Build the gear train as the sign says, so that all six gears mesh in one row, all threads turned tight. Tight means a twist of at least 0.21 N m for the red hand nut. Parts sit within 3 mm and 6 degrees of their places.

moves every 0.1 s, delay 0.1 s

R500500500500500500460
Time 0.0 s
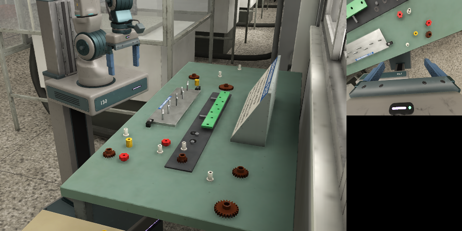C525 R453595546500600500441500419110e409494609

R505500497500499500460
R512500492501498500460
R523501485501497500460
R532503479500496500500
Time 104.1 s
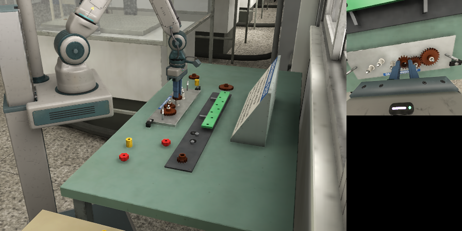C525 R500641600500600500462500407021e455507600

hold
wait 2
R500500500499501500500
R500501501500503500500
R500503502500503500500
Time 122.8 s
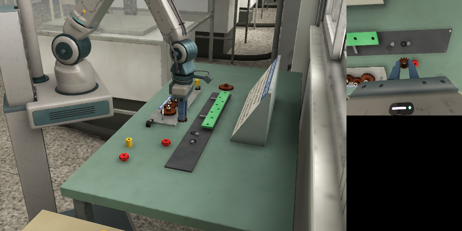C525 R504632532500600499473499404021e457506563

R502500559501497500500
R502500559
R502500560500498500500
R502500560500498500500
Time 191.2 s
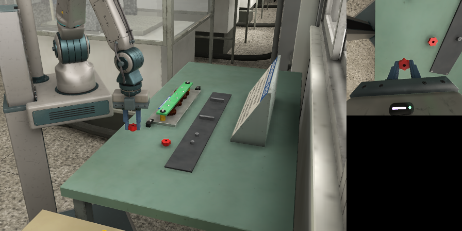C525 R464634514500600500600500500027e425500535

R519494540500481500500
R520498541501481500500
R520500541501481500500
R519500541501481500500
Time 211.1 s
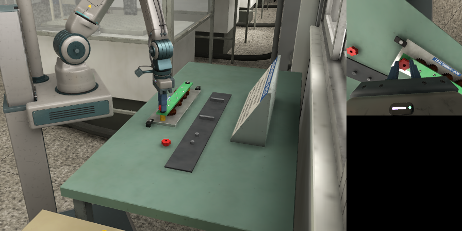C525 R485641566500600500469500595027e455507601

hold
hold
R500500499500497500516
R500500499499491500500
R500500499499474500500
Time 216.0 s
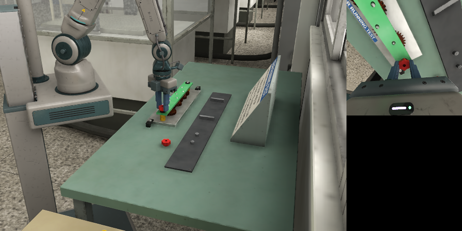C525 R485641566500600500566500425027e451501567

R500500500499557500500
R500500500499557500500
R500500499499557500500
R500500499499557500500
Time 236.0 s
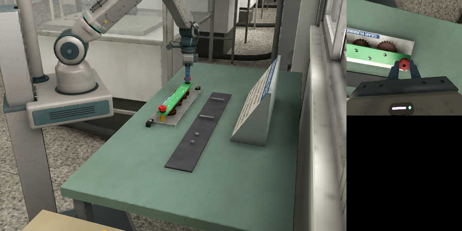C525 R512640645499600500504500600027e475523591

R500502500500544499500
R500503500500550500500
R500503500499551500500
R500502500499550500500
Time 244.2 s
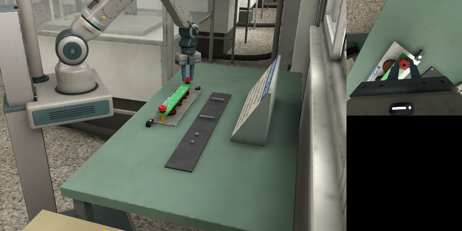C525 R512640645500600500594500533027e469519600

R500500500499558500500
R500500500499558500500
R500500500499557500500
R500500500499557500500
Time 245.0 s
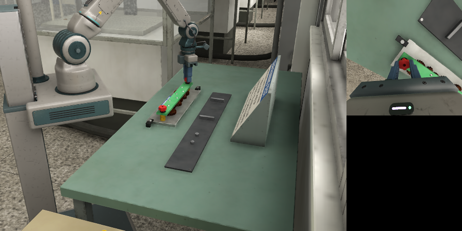C525 R512640645500600500529500404027e460517615

R500500500500558500500
R501500500500558500500
R501500499499557500500
R501500499500557500500
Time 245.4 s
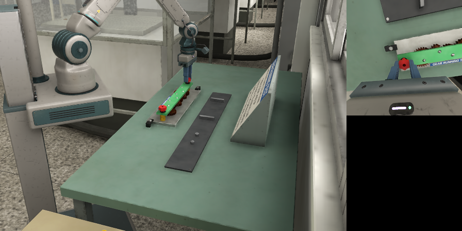C525 R512640645500600500451500413027e455518622

R501500499500557500500
R501500499499557500500
R501500499499557500500
R501500499500558500500
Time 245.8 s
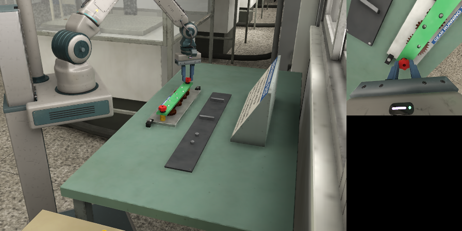C525 R512640645500600500403500475027e451520630

R501500499500558500500
R501500499500554500500e488511520
R501500499500535500500
hold
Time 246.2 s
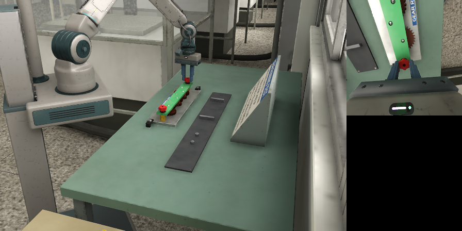C525 R512640645500600500413500549027e446524637

hold
hold
R501500499500498500516
R501500499500492500500
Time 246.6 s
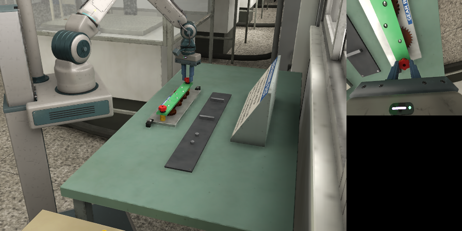C525 R512640645500600500415500553027e445525639

R500500499500474500500
R499500500500455500500
R499500500500445500500
R500500500500443501500
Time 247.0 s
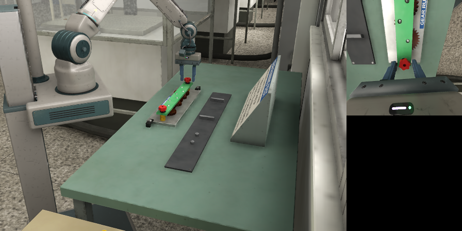C525 R512640645500600500401500513043e447523636

R500500500500443501500
R500500500500443500500
R500500500500443500500
R500500499500443500500
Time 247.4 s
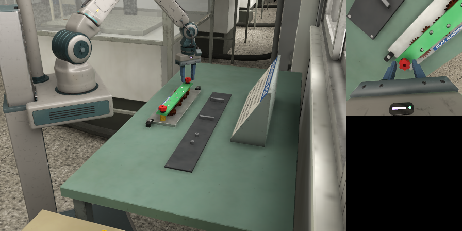C525 R512640645500600500421500438043e452520628

R500500500500443500500
R500500500501443500500
R499500500500443501500
R500500499500444501500
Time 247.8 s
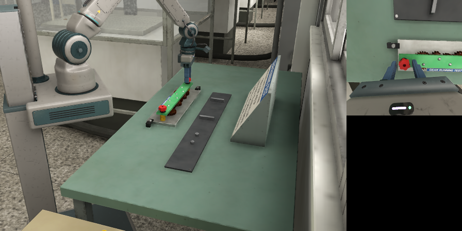C525 R512640645500600500490500400043e456518621

R500500500500444500500
R500500500501443500500
R499500500500443500500
R500499500500443501500
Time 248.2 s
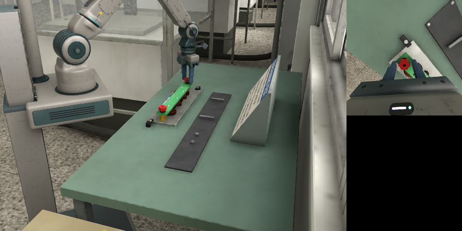C525 R512640645500600500564500423043e461518614

R500500500500444501500
R500500500501444500500
R500500499501443500500
R500500500500443500500
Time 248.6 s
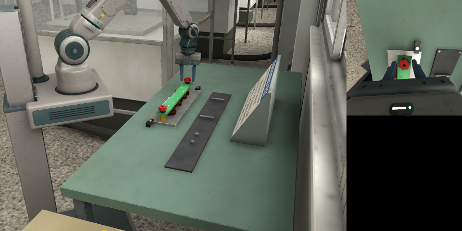C525 R512640645500600500600500492043e465518606

R500500500500443500500
R500500501501443500500
R499500500501443500500
R500500499500444500500
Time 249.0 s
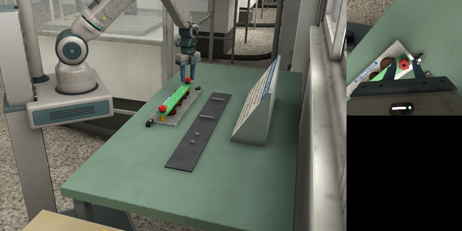C525 R512640645500600500575500566043e470520599

R500500500500444500500
R500500500500447500500
R500500500500465500500
hold
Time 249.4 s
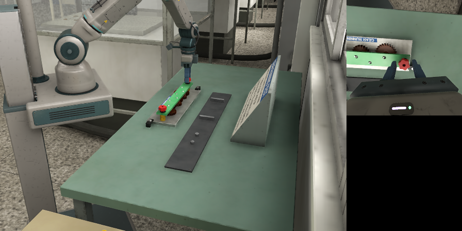C525 R512640645500600500509500600043e475523592

R500500500500498500500
R499500500501500500460
R500500500501500500460
R500499500500500500468
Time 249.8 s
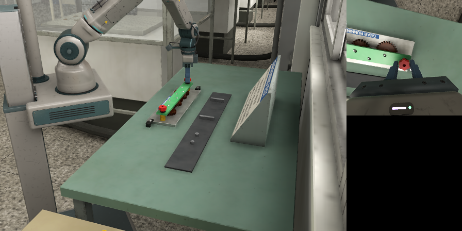C525 R512640645500600500504500600027e475523591

hold
R500499500500504500500
R500500500500523500500
R500500500500543500500
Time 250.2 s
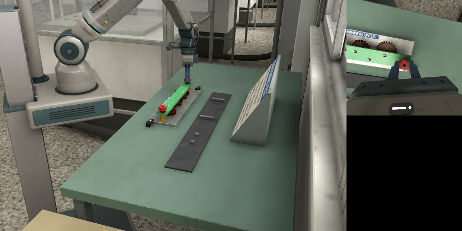C525 R512640645500600500508500600027e475523591

R500500500499555500500
R500500500499557500500
R500500500500558500500
R500500500499558500500
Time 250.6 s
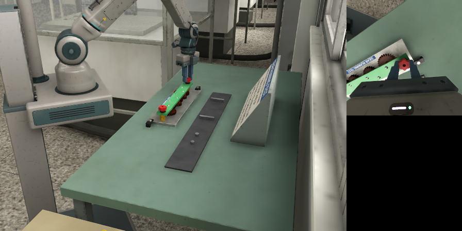C525 R512640645500600500574500567027e471520597

R500500499499557500500
R500500499500557500500
R500500499499557500500
R500500499499557501500
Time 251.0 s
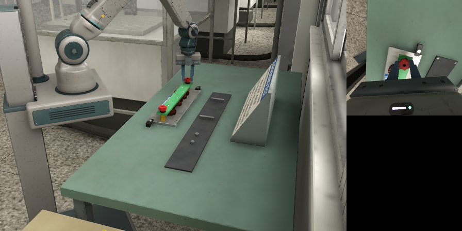C525 R512640645500600500600500493027e467518604

R500500499500557500500
R500500499499558500500
R500500499499558500500
R500500499499557500500
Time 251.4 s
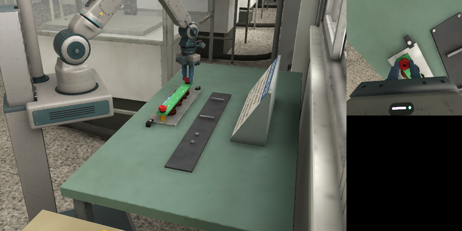C525 R512640645500600500564500423027e462518612

R500500499499557500500
R500500499499557500500
R500500500500557500500
R500500500499557500500
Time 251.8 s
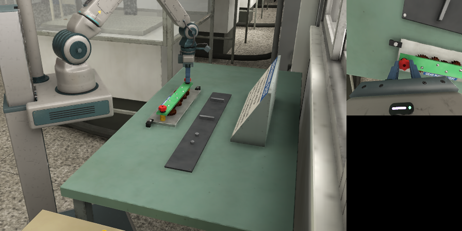C525 R512640645500600500489500401027e458518619

R500500500499557500500
R500500500500558500500
R500500500500558500500
R500500500499557500500
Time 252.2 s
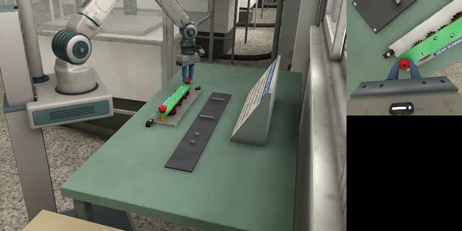C525 R512641645500600500420500439027e453519626

R500500500499557500500
R501500500500557500500
R501500500500557500500
R501500500499554500500
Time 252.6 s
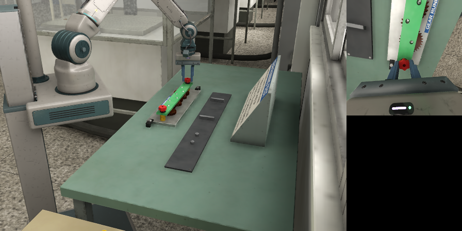C525 R512641645500600500401500515027e449522633

R501499500499535500500
R501499500500514500500
hold
hold
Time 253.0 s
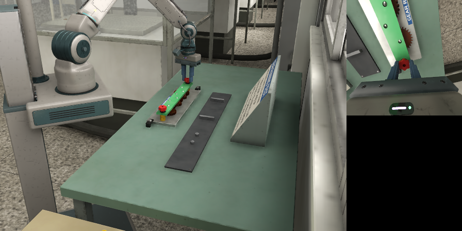C525 R512641645500600500416500554027e446525638

R501499500500497500516
R501499500500492500500
R500500500500474500500e504497495
R500501499500456500500
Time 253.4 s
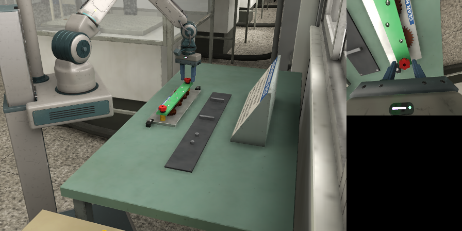C525 R512640645500600500412500547043e446524638

R500501499500445500500
R500500499500443500500
R500499500500443500500
R499500500500443501500
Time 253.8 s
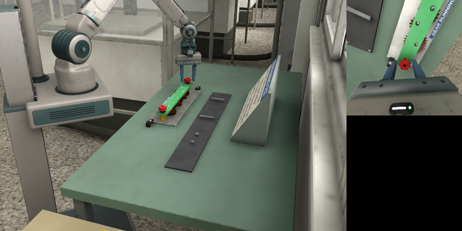C525 R512641645500600500403500474043e449522632

R500500500500443501500
R500500500500443501500
R500500500501443500500
R500500500501443500500
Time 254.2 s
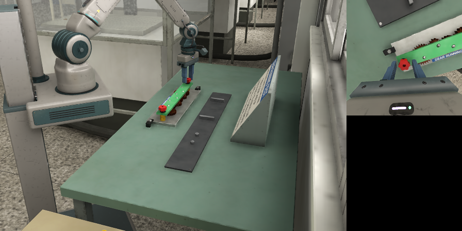C525 R512641645500600499452500412043e454519625

R500500499500443500500
R500500500500443501500
R500500501500444501500
R500500500500444500500
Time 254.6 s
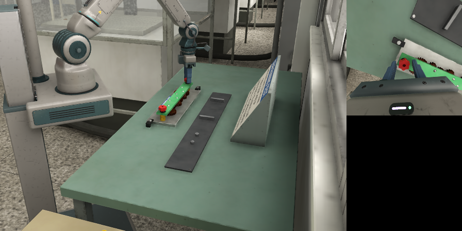C525 R512641645500600500529500404043e459518618

R499500500501443500500
R499500500501443500500
R500500499500443500500
R500500500500443500500
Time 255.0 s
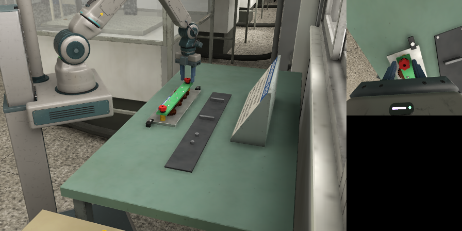C525 R512641645500600500589500454043e463518610

R500500500500443501500
R500500500500444501500
R500500500500444500500
R500499500501443500500
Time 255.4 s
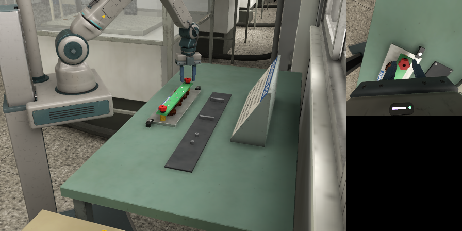C525 R512641645500600500595500532043e468519603

R499500500501443500500
R500500499501443500500
R500500500500444500500
R500500500500447500500
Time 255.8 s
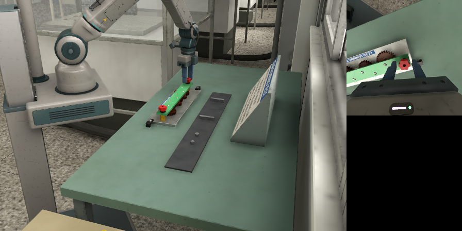C525 R512641645500600500543500590043e473521595

R500500500500465500500
hold
hold
R499500500500501500460
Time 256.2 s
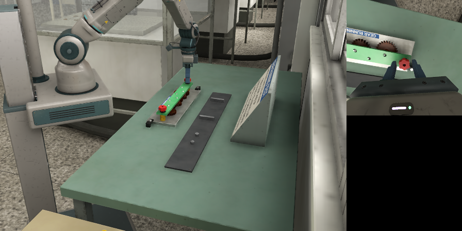C525 R512640645500600500504500600043e476523591

R500500500500500500460
R500500500500500500460
R500500500500500500490
R500500500500504500490
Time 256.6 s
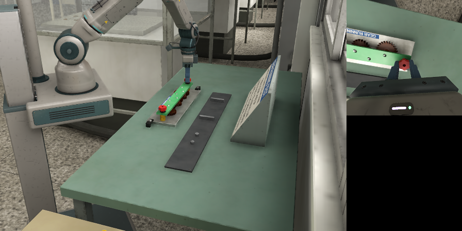C525 R512641645500600500504500600027e476523591

R500500500500523500490
R500500500500543500500
R500500500500555500500
R500500500500557500500
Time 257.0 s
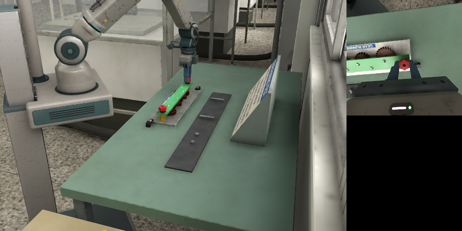C525 R512641645500600500542500591027e474522593

R500500500500557500500
R500500500499557500500
R500500500499558500500
R500500499499558500500
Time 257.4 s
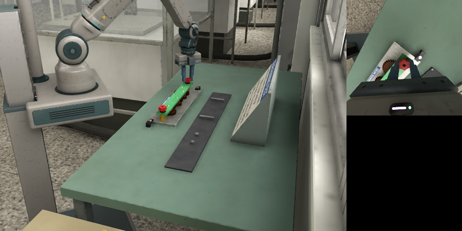C525 R512641645500600500594500533027e469519601

R500500499499557500500
R500500499499557500500
R500500499499557500500
R500500499499557500500
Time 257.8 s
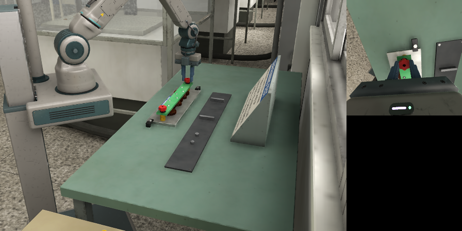C525 R512641645500600501589500454027e465518608

R500500499499557500500
R500500499499557501500
R500500499499558501500
R500500499499558500500
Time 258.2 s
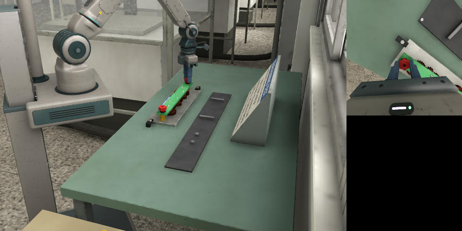C525 R512641645500600500529500404027e460518615

R500500500499557500500
R500500500499557500500
R500500500499557500500
R500500500499557500500
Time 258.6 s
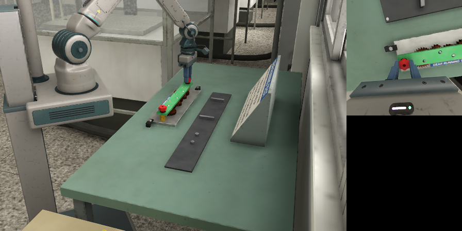C525 R512641645500600501451501413027e456518622

R500500500499557500500
R500500500499557500500e486508522
R500500500499557500500
R501500500499558500500
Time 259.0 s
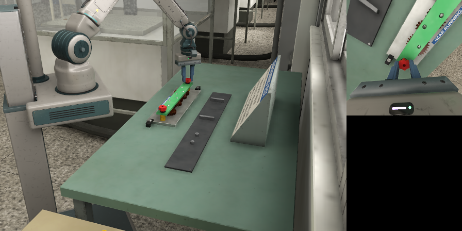C525 R512641645500600501403500475027e451521630

R501500500499558500500
R501500500499554500500
R501500500500534500500
R501500500500514500500
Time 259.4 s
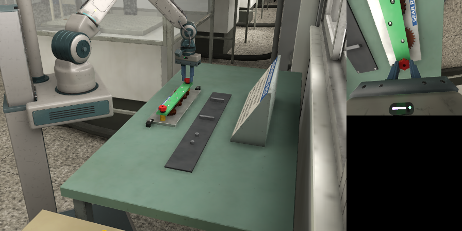C525 R512641645500600500413500549027e446524638

hold
hold
R501500500500497500516
R501500500500491500500
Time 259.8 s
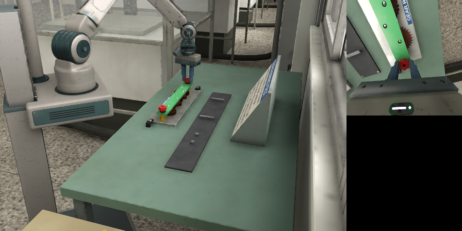C525 R512641645500600500416500554027e445525639

R501500500500473500500
R500500499500455500500
R500500499500445500500
R499500499500443500500
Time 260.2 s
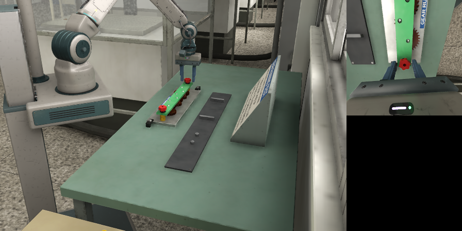C525 R512641645500600500401500513043e447523636

R500500500500443500500
R500500500500443501500
R500500500500444501500
R500500500500444500500
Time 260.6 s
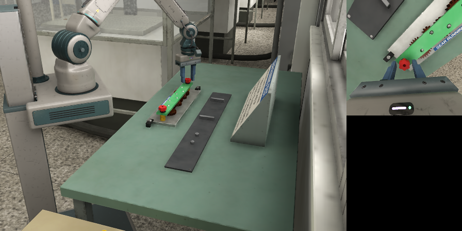C525 R512641645500600500422500438043e452520628

R499500500500443500500
R500500500501443500500
R500500500500443501500
R500500499500443501500
